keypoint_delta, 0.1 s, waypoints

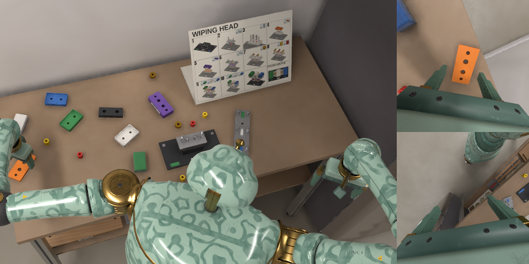R 508 1198 528, 0 100 0, -95 0 30, 110. L -475 1464 699, 0 100 1, -93 0 36, 72. Base. Camera 1506, 8 86 50, 100 -9 0

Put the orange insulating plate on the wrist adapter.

R500500500 L496528498499500501499500501 B500500499
